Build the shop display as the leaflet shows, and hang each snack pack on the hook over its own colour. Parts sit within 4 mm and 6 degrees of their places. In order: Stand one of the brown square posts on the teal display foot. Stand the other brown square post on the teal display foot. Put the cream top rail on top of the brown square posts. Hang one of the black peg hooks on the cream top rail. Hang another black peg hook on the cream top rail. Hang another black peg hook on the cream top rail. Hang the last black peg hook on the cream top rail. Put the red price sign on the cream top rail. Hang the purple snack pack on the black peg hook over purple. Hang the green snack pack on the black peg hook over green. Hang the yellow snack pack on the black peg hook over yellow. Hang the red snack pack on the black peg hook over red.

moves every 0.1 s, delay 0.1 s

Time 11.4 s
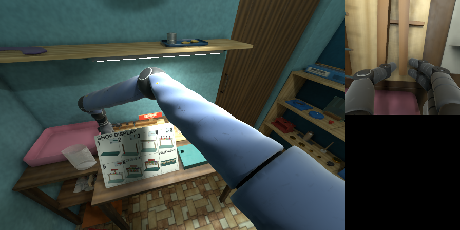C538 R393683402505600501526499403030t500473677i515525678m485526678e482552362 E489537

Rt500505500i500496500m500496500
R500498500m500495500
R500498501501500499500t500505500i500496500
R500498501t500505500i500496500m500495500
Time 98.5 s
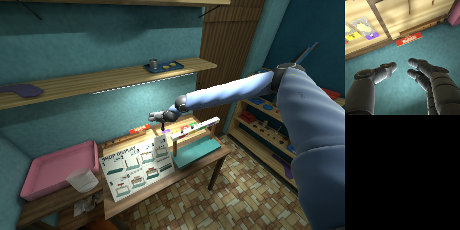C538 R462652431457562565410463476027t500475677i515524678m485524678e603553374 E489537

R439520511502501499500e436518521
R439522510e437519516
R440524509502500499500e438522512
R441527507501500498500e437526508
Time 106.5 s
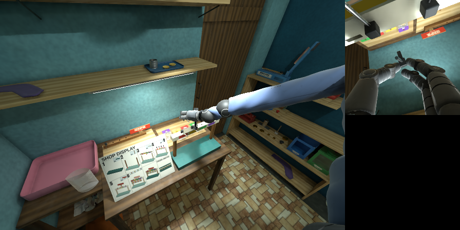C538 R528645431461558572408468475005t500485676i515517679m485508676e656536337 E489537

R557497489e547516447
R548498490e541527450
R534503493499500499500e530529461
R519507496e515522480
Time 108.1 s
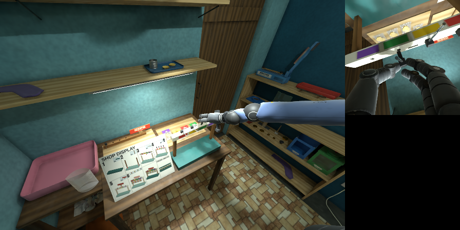C538 R554648427462561569408469476005t500485676i515517679m485508676e674551314 E489537

hold
Ri500489496
hold
R499499500499499502500
R500499501497497505500e506512491
R501499502497497506500
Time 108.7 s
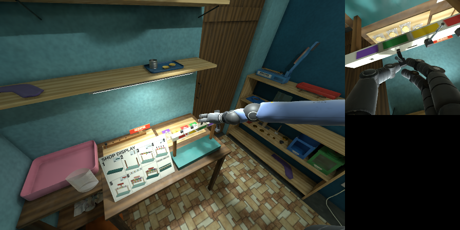C538 R554649427460561568409467476005t500484676i515517679m485508676e675553313 E489537

R502500500498498504500
R499498500499498502500
hold
hold
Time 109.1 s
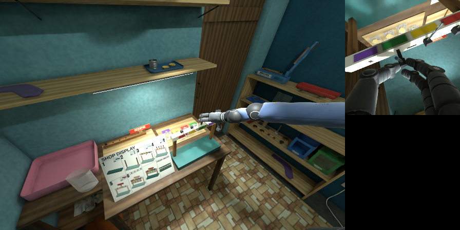C538 R554649427454561565411462474005t500484676i515517679m485508676e676554312 E489537

hold
hold
hold
R500498499500501500500
R500499499500503500500
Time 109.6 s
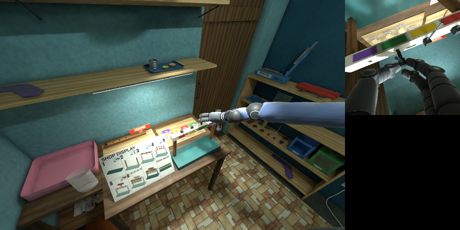C538 R554649428455561565411461474005t500484676i515517679m485508676e676554312 E489537

R499500499499504499500
R499501499
hold
R499502499
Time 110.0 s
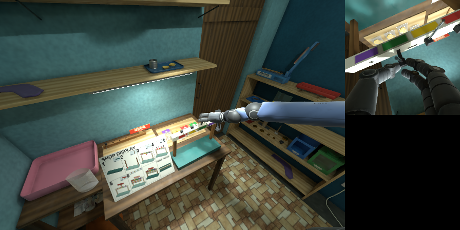C538 R555650428457562566410462478005t500484676i515517679m485508676e675554313 E489537

R499502499
R499503499
R499504498
R499505498
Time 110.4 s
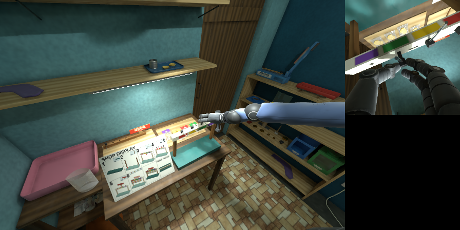C538 R554652428457562566410462478005t500484676i515517679m485508676e675555314 E489537

R499504499
R499504499
R499504498
R499504498
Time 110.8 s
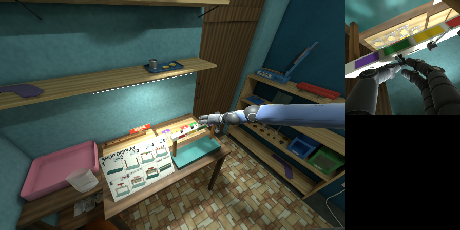C538 R554654428458562566410462478005t500484676i515517679m485508676e674556314 E489537

R499504499
R499504499
R499503498e502508499
R499502498e503510497
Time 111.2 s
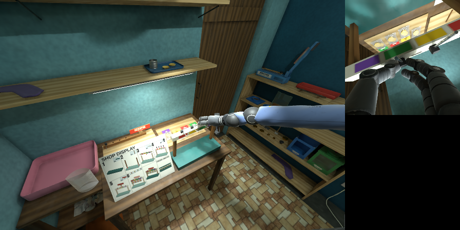C538 R554656428457562566410462478005t500485676i515517679m485508676e674557315 E489537

hold
R499498499
Rt500505499i500488495
hold
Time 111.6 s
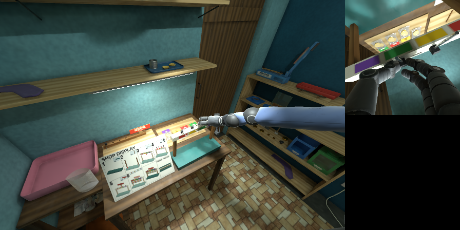C538 R554657428458562566410462478005t500485676i515517678m485508676e675558314 E489537

hold
hold
hold
R499498498t500504499i500492497
R500497498t500501499i500498499
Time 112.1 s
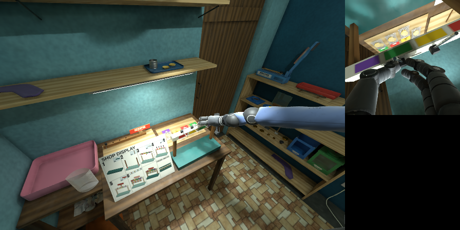C538 R554656428458562566410462478005t500484677i515516678m485508676e675558314 E489537

R500496498t500499500i500501500m500501500
R500493497t500498500i500502500m500503500
R501485495t500497500i500503500m500504500
R500479494t500495500i500504500m500506501
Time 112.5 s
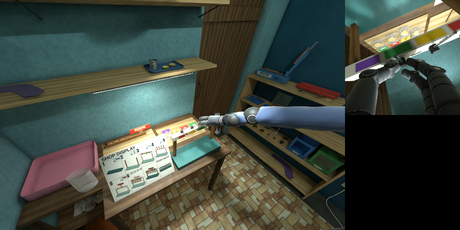C538 R555655427458562566410462478009t500482677i515519679m485509676e676558312 E489537

R492479495t500493500i500507500m500511502e500492500
R481483498i500504500m500511502
R463486502
R449490505m500505501
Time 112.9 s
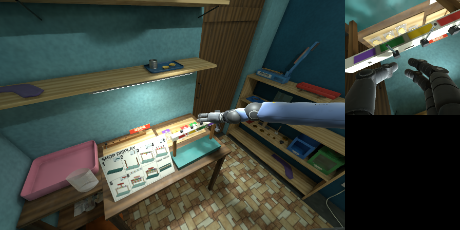C538 R550647426457562566410462478024t500475677i515524679m485520677e673555317 E489537

R440493507e465492550
R437496507e459491553
R435498507e454492553
R434501507
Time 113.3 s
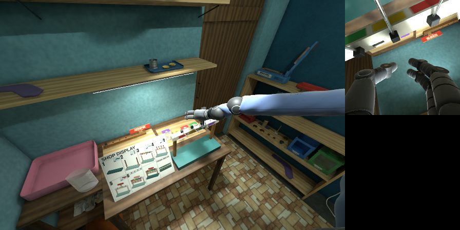C538 R525645429458562566410462478026t500475677i515524679m485523678e656551339 E489537

R435504506501500499500
R435506506e445501546
R436509507e443503543
R435511507e442508539
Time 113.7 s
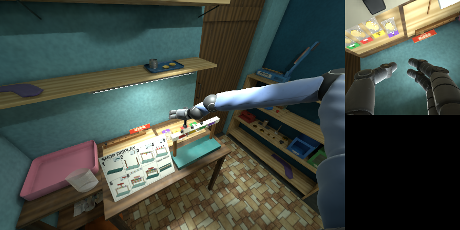C538 R497648433458562566410463478026t500475677i515524679m485523678e632551359 E489537

R436514505501500499500e441512535
R437514505e440512532
R436517504501500499500e437513529
R437518504501500499500e437514525
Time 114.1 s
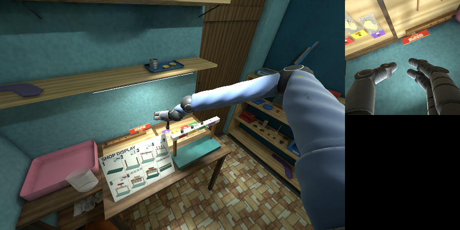C538 R471655436458562567410464478026t500475677i515524679m485523678e606555373 E489537

R437521503501500499500e437519521
R438521503501501499500e437521518
R438523502501501499500e436523514
R439522501e438524509
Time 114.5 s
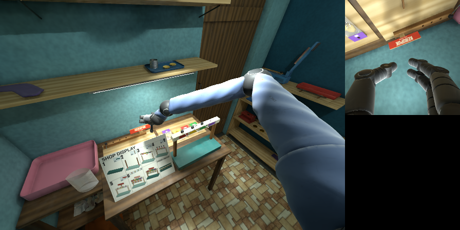C538 R444664438460562567409465478026t500475677i515524679m485523678e578562380 E489537

R439524499501500499500e438525506
R440523499502500498500e437526502
R440525498e435526498
R440526497501501499500e436527495
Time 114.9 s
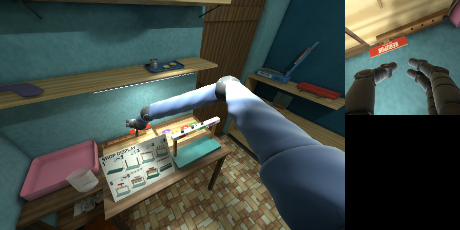C538 R418675438461562568408467478026t500475677i515524679m485523678e551573382 E489537

R441526495e437528491
R441527493501500499500e439528488
R441526491502500499500e438528484
R442526489e438528480
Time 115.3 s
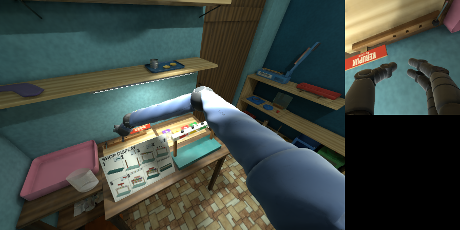C538 R393687436463562569408469478026t500475677i515524679m485523678e525584377 E489537

R442526487e437527476
R445524486e439528473
R451521485e447526473
R462517486e457521476
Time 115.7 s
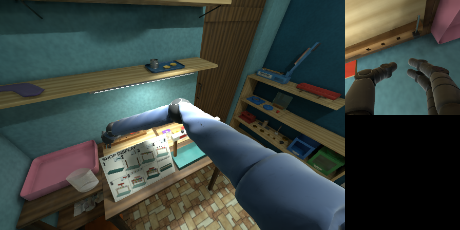C538 R369698431463562569407469478026t500475677i515524679m485523678e501594366 E489537

R478515491
R491513495
R499508500
R501504500
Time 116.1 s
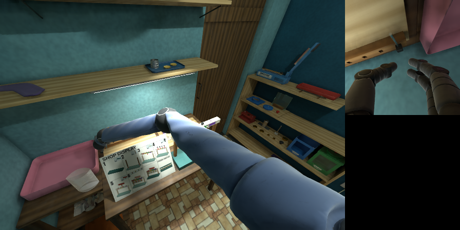C538 R361705428463562570407469478026t500475677i515524679m485523678e494599362 E489537

R501501499
hold
hold
R500499499
